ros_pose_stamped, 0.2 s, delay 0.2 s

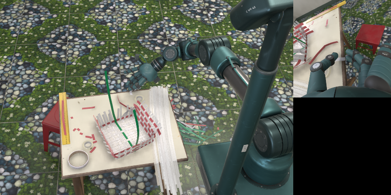R 662 372 26, -16 80 -57, 94 -5 -33, 21, tips 0 -21 144, 35 101 131, 12 18 146, -12 18 147, -35 101 131. Camera -636 563 1339, 67 -14 -73, -18 -98 2
pose: {position: {x: 0.6620, y: 0.3720, z: 0.0262}, orientation: {x: -0.692, y: -0.554, z: -0.212, w: 0.411}}
gripper: {position: 0.0206}
thumb: {thumb_x: 0.0000, thumb_y: -0.0208, thumb_z: 0.1439}
index: {index_x: 0.0345, index_y: 0.1007, index_z: 0.1309}
middle: {middle_x: 0.0115, middle_y: 0.0181, middle_z: 0.1462}
ring: {ring_x: -0.0115, ring_y: 0.0179, ring_z: 0.1467}
little: {little_x: -0.0345, little_y: 0.1008, little_z: 0.1309}

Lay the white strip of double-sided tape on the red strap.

pose: {position: {x: 0.6567, y: 0.3720, z: 0.0100}, orientation: {x: -0.692, y: -0.556, z: -0.211, w: 0.410}}
gripper: {position: 0.0205}
thumb: {thumb_x: 0.0000, thumb_y: -0.0209, thumb_z: 0.1442}
index: {index_x: 0.0345, index_y: 0.1032, index_z: 0.1285}
middle: {middle_x: 0.0115, middle_y: 0.0179, middle_z: 0.1467}
ring: {ring_x: -0.0115, ring_y: 0.0186, ring_z: 0.1462}
little: {little_x: -0.0345, little_y: 0.1026, little_z: 0.1292}
